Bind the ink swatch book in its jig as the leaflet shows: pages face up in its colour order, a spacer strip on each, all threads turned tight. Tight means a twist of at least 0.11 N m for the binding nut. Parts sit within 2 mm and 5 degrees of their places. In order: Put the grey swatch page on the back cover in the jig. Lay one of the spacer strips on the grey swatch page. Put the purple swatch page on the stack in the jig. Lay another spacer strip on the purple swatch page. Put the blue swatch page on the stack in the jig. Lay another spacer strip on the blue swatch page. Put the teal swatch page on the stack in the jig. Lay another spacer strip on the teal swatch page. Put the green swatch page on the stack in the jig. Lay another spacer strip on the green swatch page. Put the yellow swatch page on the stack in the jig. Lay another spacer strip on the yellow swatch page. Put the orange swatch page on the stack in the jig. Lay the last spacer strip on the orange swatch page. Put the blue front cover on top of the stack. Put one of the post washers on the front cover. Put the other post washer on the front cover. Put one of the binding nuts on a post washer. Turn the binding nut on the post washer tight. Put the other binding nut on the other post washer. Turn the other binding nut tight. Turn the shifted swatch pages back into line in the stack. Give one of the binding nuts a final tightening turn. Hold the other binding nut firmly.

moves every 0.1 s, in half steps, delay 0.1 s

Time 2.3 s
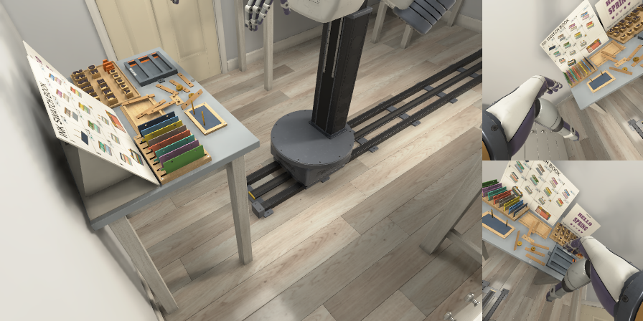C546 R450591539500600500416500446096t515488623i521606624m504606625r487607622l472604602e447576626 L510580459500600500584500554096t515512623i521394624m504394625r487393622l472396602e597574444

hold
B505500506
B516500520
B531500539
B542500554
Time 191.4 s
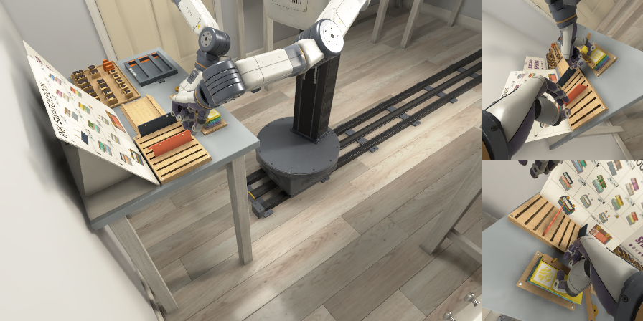C546 R454652456505600499416503446015t517526607i517568608m506544573r490540564l479539558e438574541 L455629415468595492553510416012t515466624i523440625m507439626r490460566l479461559e541598447

R498456501m500500501r500500502e499468507 L448530589499498498500
R493436514496488495500l500500501e479456536 L456540568
R487434534488470492500 L474554534
R481436555482454489500 L487550510e497516508
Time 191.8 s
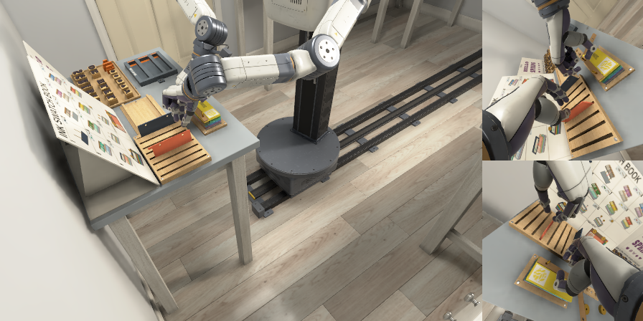C546 R453641459508600495421504439014t517527607i517568608m506544574r490540566l478539560e434567549 L447637428469595491554509417012t515466624i523440625m507439626r490460566l479461559e540607450

R478442563478446486500 L495530502
R478446563477442484500
R479448565477442484500
R478450563478444486500
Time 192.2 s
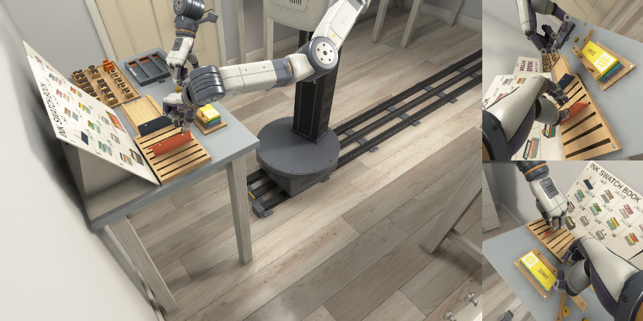C546 R449629471522597486451499413014t517527607i517568608m506544574r490540566l479539560e421566576 L446641428469595491554510417012t515466624i523440625m507439626r490460566l479461559e540608450

R478452558480446485500
R478454554480448485500
R477452552478448486500e489558582
R478458549479452488500e493566567
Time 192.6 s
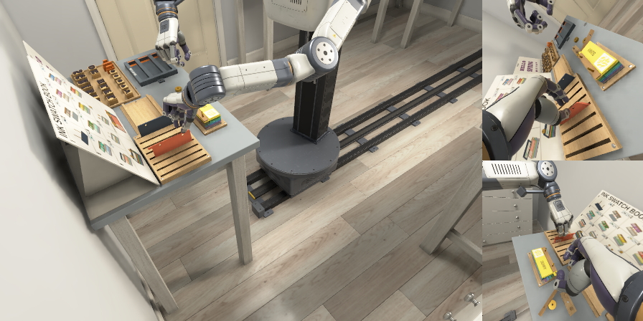C546 R446619483536592483484488402014t517527607i517568608m506544574r490540566l479539560e418573596 L446641428469595491554510417012t515466624i523440625m507439626r490460566l479461559e540608450

R486474533487470491500e497548537
R494490511496488495500e500516513
R502500499
hold
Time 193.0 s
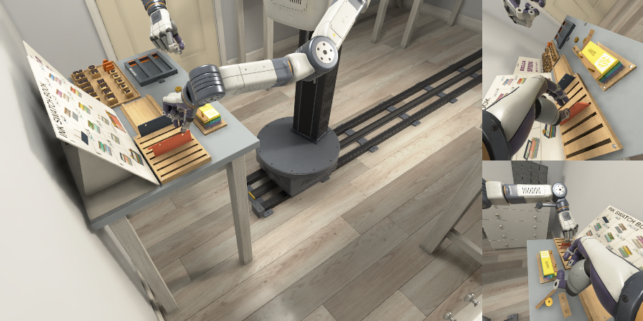C546 R444616487541589483497483402014t517527607i517568608m506544574r490540566l479539560e417578601 L446641429469595491554510417012t515466624i523440625m507439626r490460566l479461559e540607451

L500498500500498500500
Rt501497504i499504506m500500504r500499501
Rt501486514i499516515m499504522r500499515l501498506 L500500500
Rt501472517i502530516m498526544r498512541l501501528
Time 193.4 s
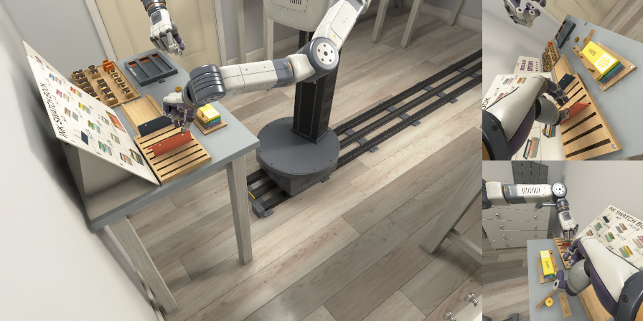C546 R444616487542589483497483402021t518522613i516574617m506543582r490539571l479538561e417578600 L446640429469595491555510417012t515466624i523440625m507439626r490460566l479461559e540608450

Rt499469511i503528508m498549543r497547552l497527546
Rt499475503i505516501m499557526r497562537l492556538
Rt497488499i503508498m500533507r499552512l492556515
Rt498495499i502505499m500517500r501521500l497535496
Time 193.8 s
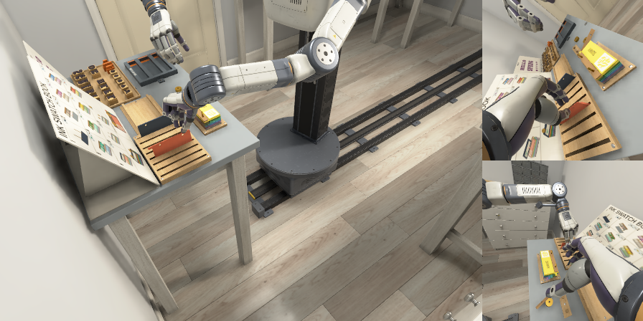C546 R444616487542589483497483401096t517489624i520603625m504600626r487597623l472587609e417578600 L446640428469595491555510417012t515466624i523440625m507439626r490460566l479461559e540608450

Rr501510498l500516493
Rl500508496
Rm500502500l500504498
Rt500506501i500490501m500492500r500492500l500497502 L500504500
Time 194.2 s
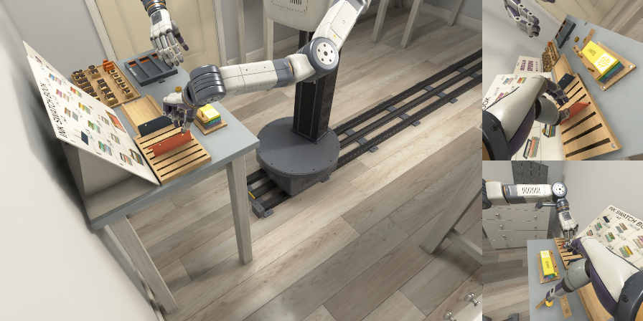C546 R444616487542589483497483401096t515488623i521606624m504606625r488607621l472603603e417578600 L446640428469595491555510417012t515466624i523440625m507439626r490460566l479461559e540608450

Rt500511501i500488501m500488500r500487500l501492504 L500514500500502500500
Rt500510501m500488500r500488500 L498526501
Ri500495500m500495500r500495500l500497502 L498530501
Ri500498500m500499500r500497500l500497501 L500528500
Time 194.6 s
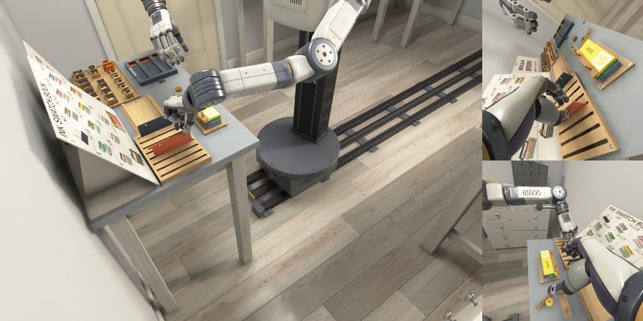C546 R444616487542589483497483401080t515499624i521594625m504593625r488593621l472596606e417578600 L446645428469595491554510417012t515466624i523440625m507439626r490460566l479461559e539609451

Rt500506500i500496500m500499500 L500518500
Rt500501500i500499500 L500506500
Rt500506500i500496500m500497500
Rt499500500i500501500m500499500l499503499
Ri500501500 Lt500496500i500505500m500506500
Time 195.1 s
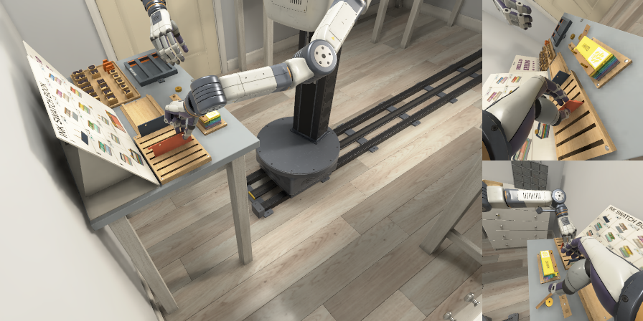C546 R444616487542589483497483401072t515504625i521590625m504591625r488592621l473590609e417578600 L446647428469595491554510417012t515466624i523440625m507439626r490460566l479461559e539610452

Rt500498500
Lt500495500i500505500m500506500
Lt500496500i500506500m500506500
Lt500496500
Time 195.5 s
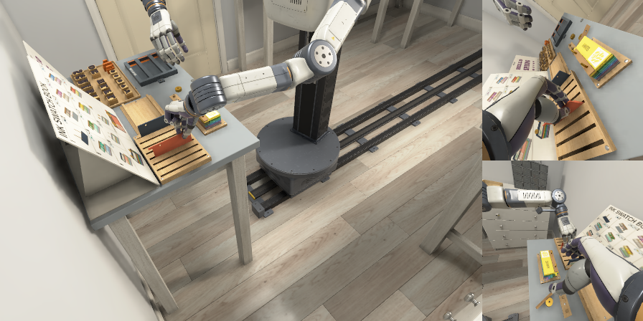C546 R444616487542589483497483401074t515502625i521591625m504592625r488592621l473592608e417578600 L446647428469595491554510417001t515462624i523446626m507446626r490460566l479461559e539610452

Lt500499499i500501499m500502499
Lt501492497i499502498m499503497r500500499l500500499
Lt502486495i499504498m499506496r500500497l500500497
Lt502484494i499506497m499507496
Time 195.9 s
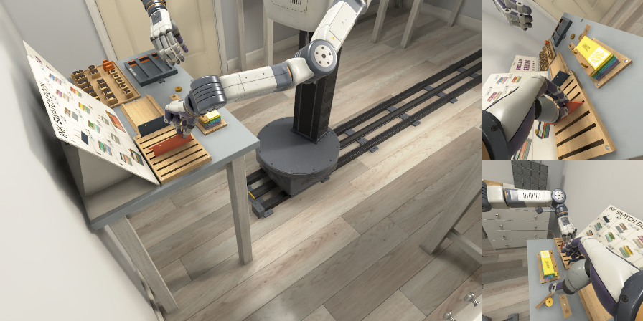C546 R444616487542589483497483401074t515502625i521591625m504592625r488592621l473592608e417578600 L446647428469595491554510417000t515461624i523448625m506447625r490460565l479461559e539610452

R502500490 L500492500r500500497l501499497
R509498456498498496500 L500466500i498506498m499508496r500500497l501499498
R516498418499498494500 L500438500i498506498l501499498
R520498399499498494500 L499424498r500500497l500500498
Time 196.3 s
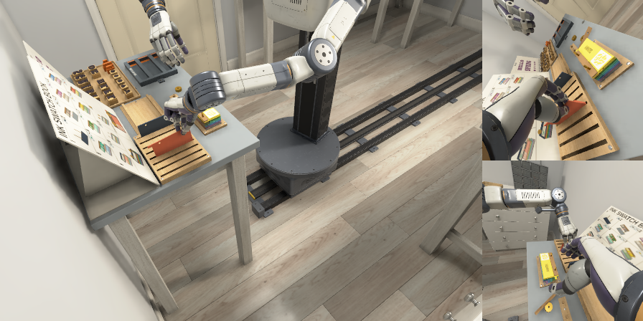C546 R445615481543588483498482402074t515502625i521591625m504592625r488592621l473592608e417578597 L446642429469595491554510416000t515459624i523448625m506448625r490460561l479460555e539609451

R518498404499498494500 L502424499504500500500
R511498442 L509430511521502502500t501487495i499508497r500499497l500500498
L516442521536504501500
L524464529549504502500
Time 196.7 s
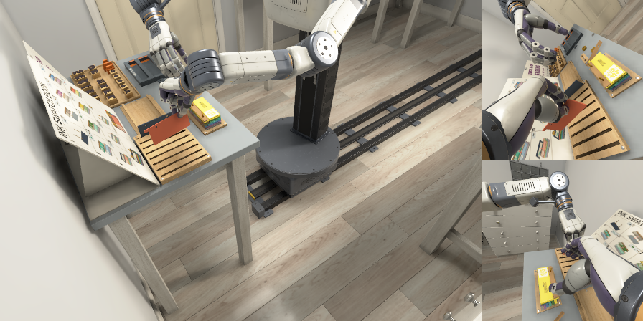C546 R448615466547587484498483401074t515502625i521591625m504592625r488592621l473592608e419581579 L448626431468595504553521418000t515459624i524448625m506448625r490459558l479460552e538602450

L526480532554506504500i498507497r500499498l500499499
L527494531558506502500
L527496531560506501500
L526496532558506502500r499498499l500499499
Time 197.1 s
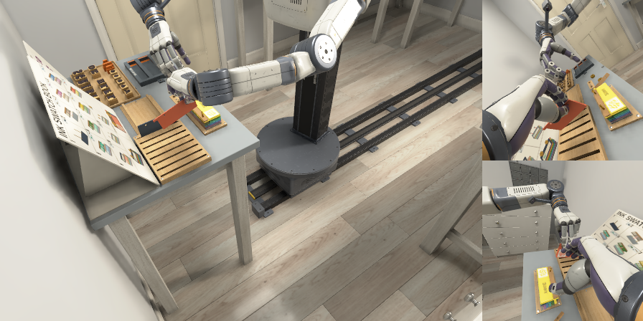C546 R448615466547587484498483402074t515502625i521591625m504592625r488592621l473592608e419581579 L453623439467585541549553431000t515459624i524448625m506448625r490458556l478459551e538606451

L526496534559506504500
L527496536559506504500
L527498536560506501500e516556517
L525498537558506502500
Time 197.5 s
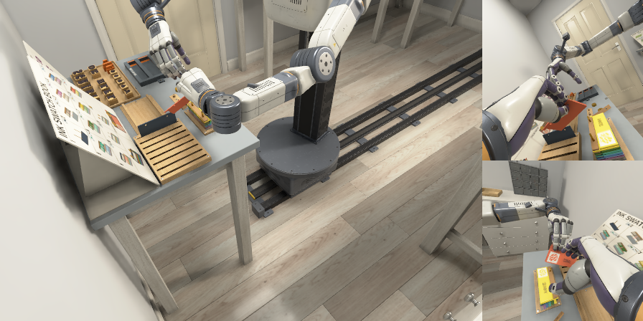C546 R448615466547587484498482402074t515502625i521591625m504592625r488592621l473592608e419580579 L458621447467560573545578456000t515459624i524448625m506448625r490457556l478458551e540616454

L525498537558506502500
L526498539559506504500
L525498535554506504500
L516500521536504501500
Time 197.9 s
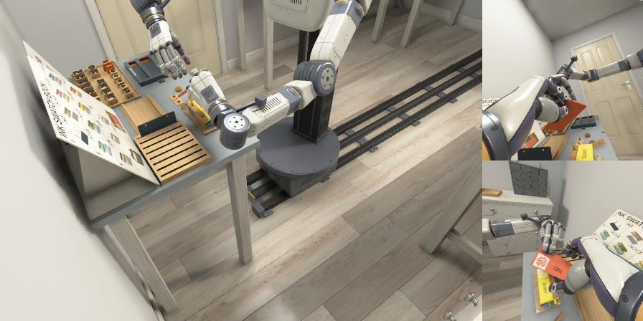C546 R448615466547587484498482402074t515502625i521591625m504592625r488592621l473592608e419581579 L464619455470526592542590488000t515459624i524448625m506448625r490457556l478458551e544631461

L506500508
hold
hold
R506520495491502489500
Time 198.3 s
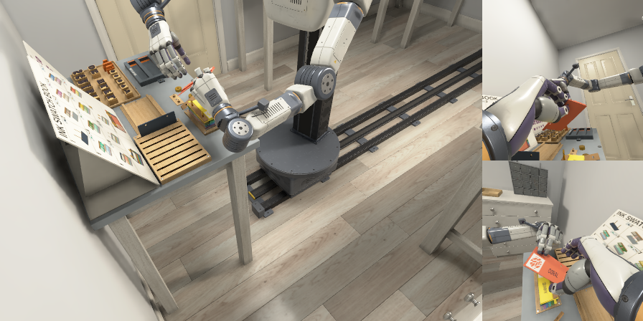C546 R448615466547587484498482402074t515502625i521591625m504592625r488592621l473592608e419580579 L464619456470520593542591494000t515459624i524448625m506448625r490457556l478458551e545633463

R514538492482504480500e499554512
R516548491484504479500e500556511 L498500501t500487495
R516536491490502487500
R518530492
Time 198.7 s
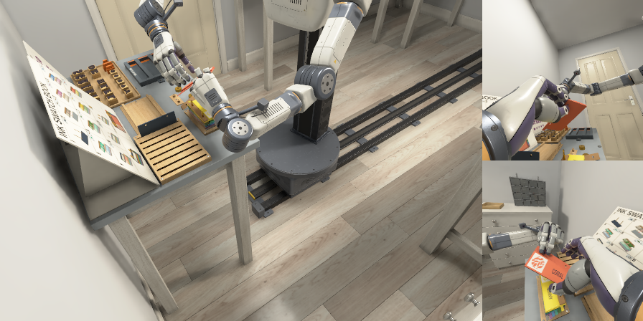C546 R451622464556579474493473404074t515502625i521591625m504592625r488592621l473592608e419590581 L464619457470520593542591493000t515459624i524448625m506448625r490457556l478458551e545633463

R518522492
R513514494
hold
hold
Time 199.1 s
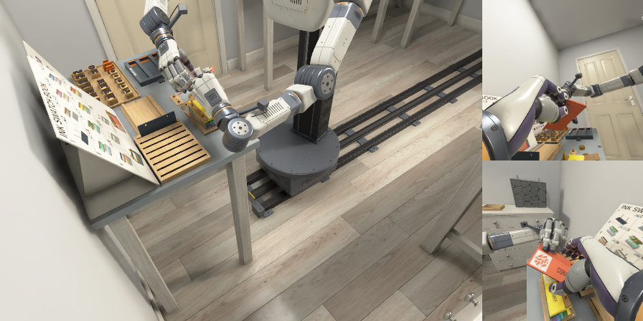C546 R454626463557578474493473404074t515502625i521591625m504592625r488592621l473592608e419592580 L464619457470520593542591493000t515459624i524448625m506448625r490457556l478458551e545633463

hold
Rt500511500i500487500m500488500r500488500l500488501
hold
Rt500511500i500488500m500488500r500489500l500493500
Rt500498500i500499500m500495500l500498500
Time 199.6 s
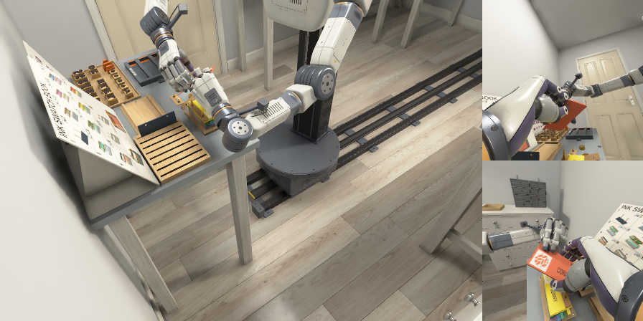C546 R454625463556578474493473404055t515510625i521581625m504581625r488580621l473581609e419592580 L464619456470520593542591493000t515459624i524448625m506448625r490457556l478458551e545633463

Rt500501500i500499500m500501500r500496500l500497500
Rt500506500i500498500m500501500r499500500
hold
Rt499507500i500497500m500498500
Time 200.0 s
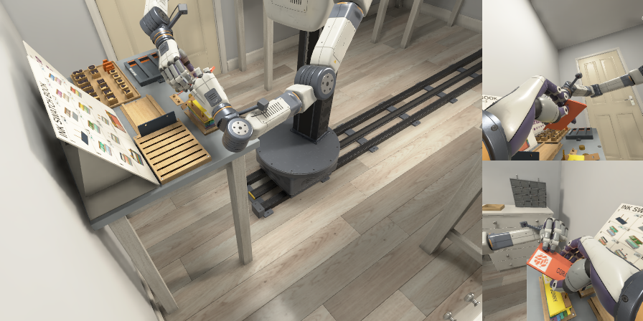C546 R454625463556578474493473404055t515510625i521581625m504581625r487580622l473578609e419592580 L464619457470520593542591493000t515459624i524448625m506448625r490457556l478458551e545633463

Ri500496500l500499500
Rr501499500
Rt500506499
Lt500493498i499503499m500504499
Lt499500500i500501500m500501500
Lt500502500i500498500m500498500
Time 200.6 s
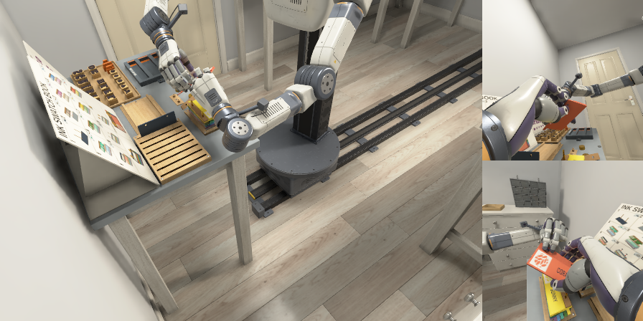C546 R454625463556578474493473404055t515511624i521580626m504580626r488580622l473577609e419592580 L464619457470520593542591493000t515460624i523447625m506448626r490457556l478458551e545633463

Lt500504500i500496500m500496500
Lt500506500i500492500m500492500r500501502l500501501
Lt500506500m500493500r501504504l501503503
Lt500503500i500496500r500501505l500501504
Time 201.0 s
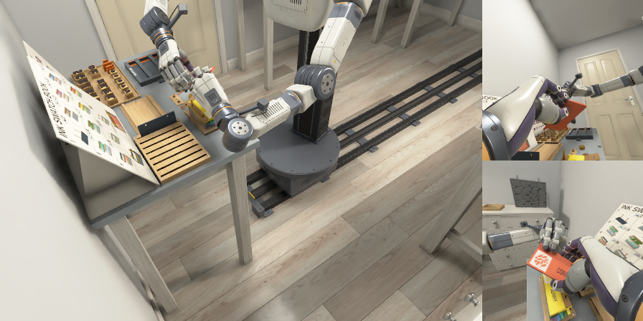C546 R454625463556578474493473404055t515510624i521580626m504580626r488580622l473577609e419592580 L464619456470520593542591493009t515465624i524442625m506442626r490458557l478459551e545633463

Lr500501503l500501503
Lr500499505l501500505
hold
L506498489l501500504
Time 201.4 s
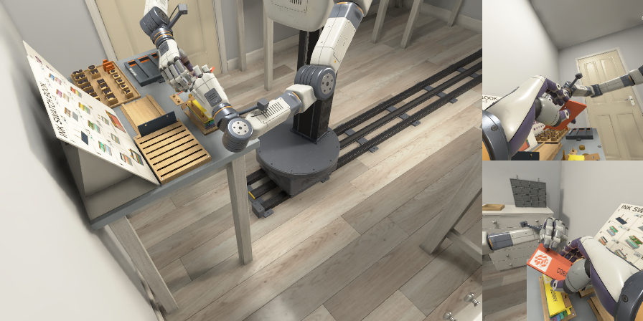C546 R454625463556578474493473404055t515510624i521580626m504580626r488580622l473577609e419592580 L464619456470520593542591493013t515467624i524439625m506439626r490459563l479461557e545633463

L514492467496500500500r500500502
L529486452485498500500
L547482448464496499500r500501501
R503502501505508502500 L550486451451494498500
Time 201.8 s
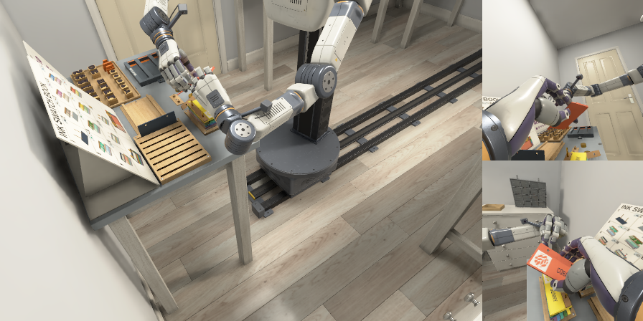C546 R454626463556578474493473404055t515510624i521580626m504580626r488580622l473577609e419592580 L468617450470527591542590488013t515467624i524439625m506439626r490459565l479461560e548628457

R506506499515524509500 L538490454448496497500
R507508501521534512500e502374486 L520496458453496497500
R505506502521534512500e515358471 L501502460457496498500
R503506503520532511500e523386468 L489506461460496499500
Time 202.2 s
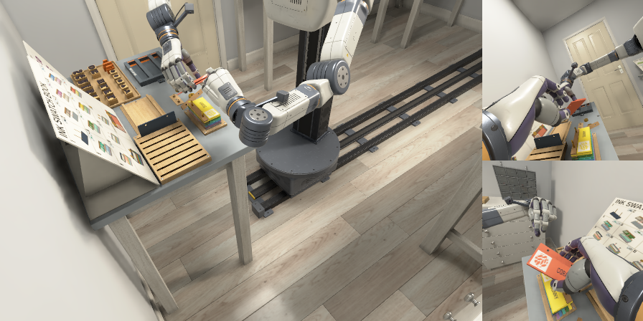C546 R455627463547584474479482404055t515511624i521580626m504580626r488580622l473577609e420571577 L475617440468557575545579459013t515467624i524439625m506439626r490460566l479461560e552620450

R505508502521534512500e518440472 L480510461458496499500
R504512500524540513500 L471514456453496497500
R505508498524544515500 L464516450448496497500
R505508498527546516500 L463518449444494497500
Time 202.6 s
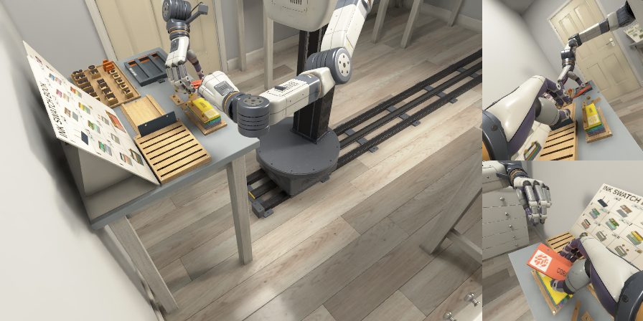C546 R455629463533591477456493410055t515511624i521580626m504580626r488580622l473577609e424562570 L470620431467578554547563438013t515467624i524439625m506439626r490460566l479461560e547607446

R507512497528546518500 L465520448442494498500
R507516497528546518500 L465520448442494498500
R507522497527544516500e549474423 L463518447445496499500
R506532499526542514500 L461520448445494499500
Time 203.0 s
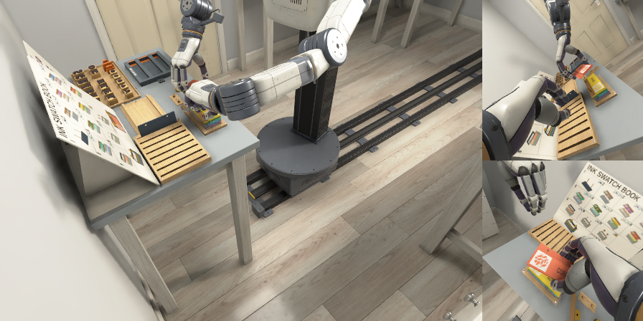C546 R456632463516598487430502428055t515511624i521580626m504580626r488580622l473577609e432557557 L463625418467593518551533421013t515467624i524439625m506439626r490460566l479461560e542596446

R505538498521534512500 L467518456451496498500
R504544500512518508500e514532463 L482512475471496500500
R502540499e495546485 L494502492
R498524501
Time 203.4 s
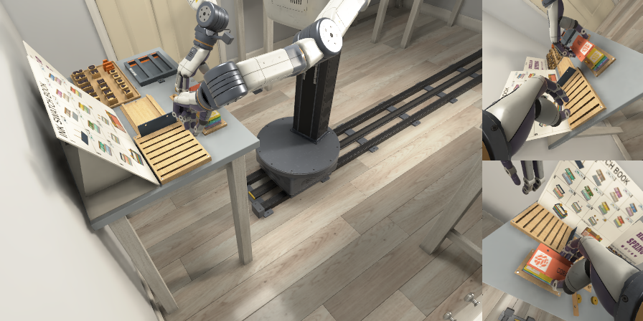C546 R456640463507600497418504444055t515511624i521580626m504580626r488580622l473577609e436561548 L458628410468594492553511416013t515467624i524439625m506439626r490460566l479461560e540595447

hold
hold
hold
R500504500
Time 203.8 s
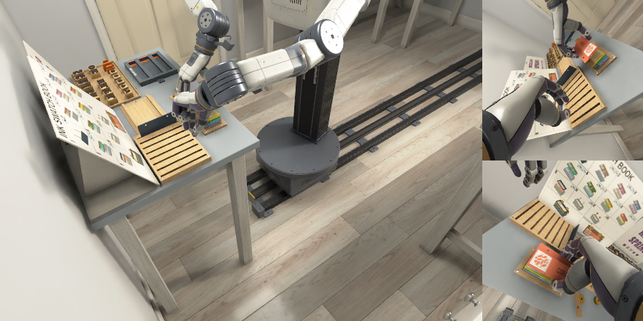C546 R456642463507600497418504443055t515511624i521580626m504580626r488580622l473577609e436562548 L458628410468594492553511416013t515467624i524439625m506439626r490460566l479461560e540595447

R498510501498500501500
R500512500
R500512500
R502508499498500501500
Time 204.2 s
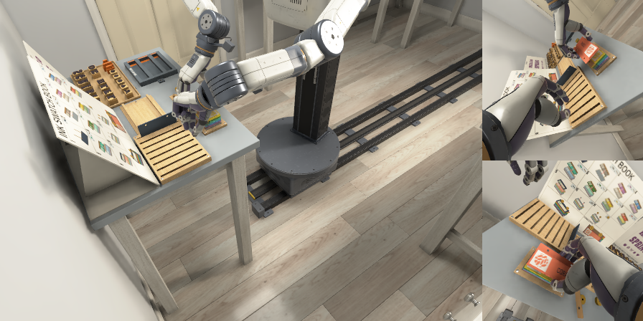C546 R456643463506600496418503443055t515511624i521580626m504580626r488580622l473577609e436564547 L458628410468594492553511416013t515467624i524439625m506439626r490460566l479461560e541595447

R500508500
R500508500
R500508500
hold
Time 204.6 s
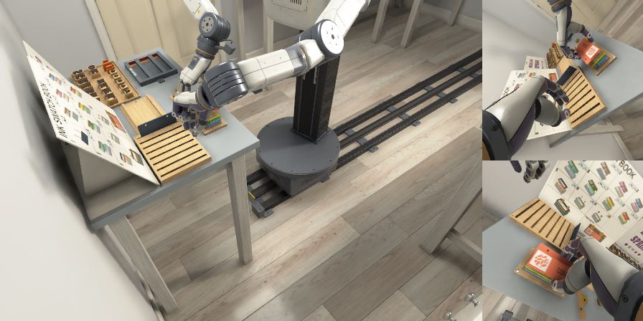C546 R456645463506600495418502443055t515511624i521580626m504580626r488580622l473577609e436565547 L458628410468594492553511416013t515467624i524439625m506439626r490460566l479461560e541595447

hold
hold
R500512500t501507500m500498499
R500522500
R500518500i500496499
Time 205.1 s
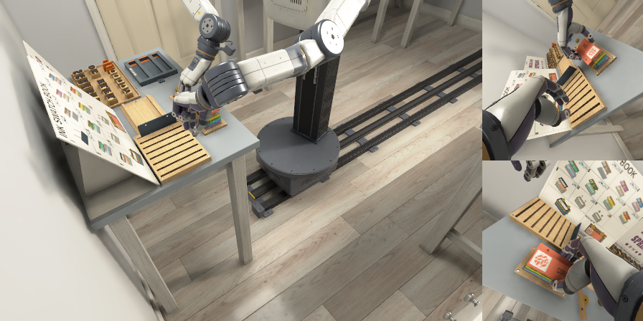C546 R456647463506600495418502443055t515511624i521580626m504580625r488580622l473577609e436566547 L458628410468594492553511416013t515467624i524439625m506439626r490460566l479461560e541595447

hold
R500500500 L500500500
hold
hold
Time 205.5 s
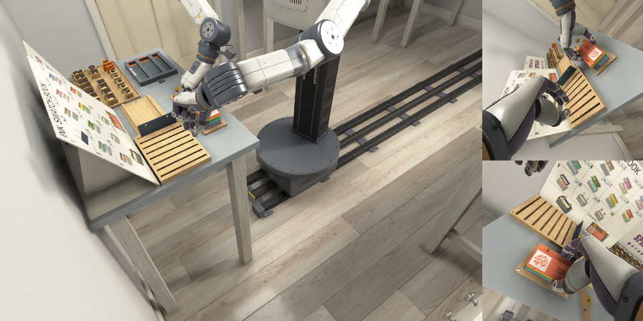C546 R456648463506600495418502443054t516511624i521580625m504580625r488580622l473577609e436567546 L458628410468594492553511416013t515467624i524439625m506439626r490460566l479461560e540595447

Rt500506500i500497500m500499500
Rt500502500i500499500
Rt500499500i500501500m500501500r500501500l500501500
Rt500497500i500503500m500503500r500504500l500504500
Rt500495500i500505500m500506500r500506500l500506500
Rt500491500i500510500m500510500r500511500l500514499
Rt500494500
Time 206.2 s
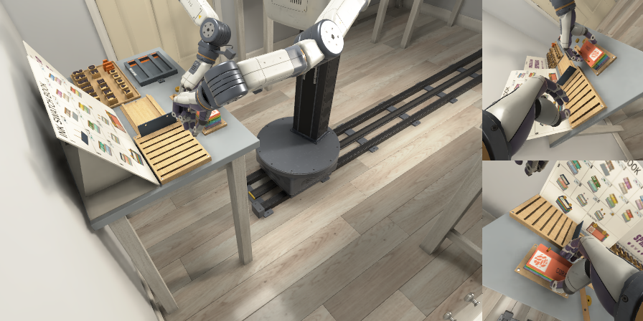C546 R456648463506600495418502443063t516506624i521585625m504585625r488585622l472582609e436567546 L458628410468594492553511416013t515467624i524439625m506439626r490460566l479461560e540595447

Ri500505500
Rl500502499
Rt500501500
R500498500
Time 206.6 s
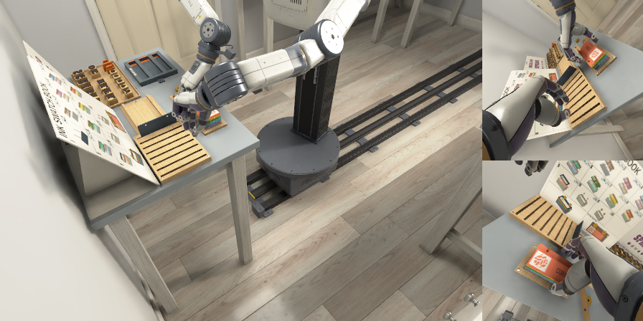C546 R456648463506600495418502443075t515501624i521591625m504591625r488592622l473591609e436567546 L458628410468594492553511416013t515467624i524439625m506439626r490460566l479461560e540595447

R500482500
R500462500
R500450500499500498500e500468511
R500454500
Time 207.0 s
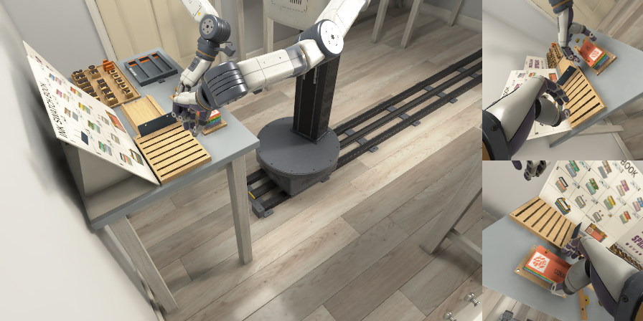C546 R456645463506600495418502443074t515502624i521591625m504591625r488592622l473590609e435565547 L458628410468594492553511416013t515467624i524439625m506439626r490460566l479461560e540595447

R500472500
R500490500
hold
hold
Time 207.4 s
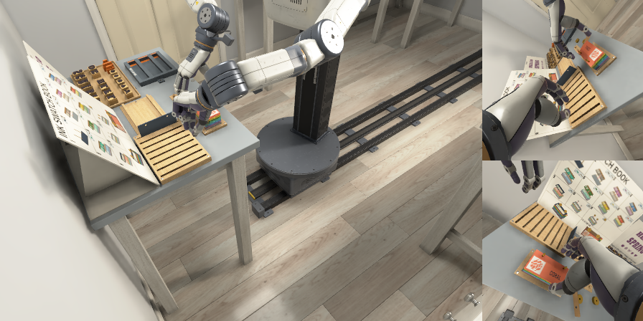C546 R456639463507600495418503443074t515502624i521591625m504591625r488592622l473590609e435561549 L458628410468594492553511416013t515467624i524439625m506439626r490460566l479461560e540595447

hold
Rt516507501i500509499m500504501
Rt544533494i502523494m500517500r499510499l499505498
Rt555559478i504540481m500539494r498525495l495513494
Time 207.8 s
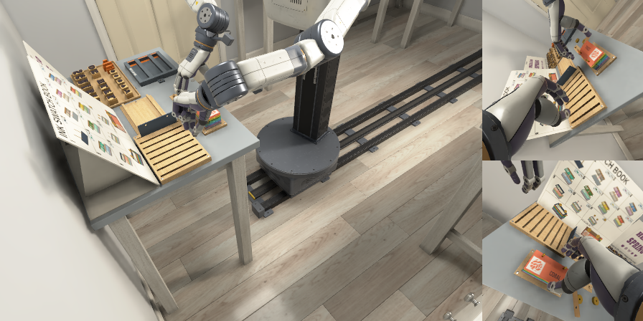C546 R456639463507600495418503443073t535512625i522602624m504597626r488594622l473590609e435561549 L458628410468594492553511416013t515467624i524439625m506439626r490460566l479461560e540595447

Rt536575460i505541474m500547484r496543483l490524486
Rt497571456i503526481m501540478r496537482l489529478
Rt484544471i502511489m501519487r497521486l491523480
Rt486519487m500507494r498510491l496508492
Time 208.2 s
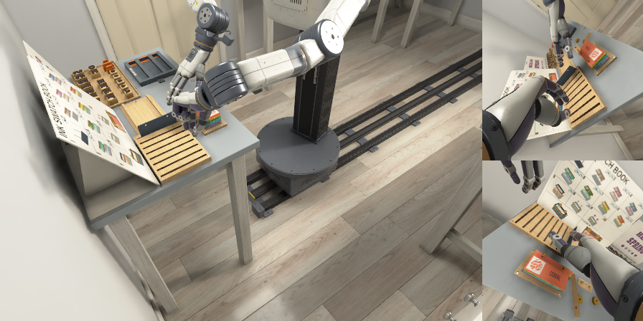C546 R456639463507600495418503443033t564597579i526642599m504649606r483639604l462618591e435561549 L458628410468594492553511416013t515467624i524439625m506439626r490460566l479461560e540595447

Rt494503500i497491509m500495505r499503497l499502497
Rt496487508i491462526m499456520r501478514l500494505
Rt489473512i491429529m500411504r504430517l505460514
Rt478460507i495422515m502408466r507405482l513429495
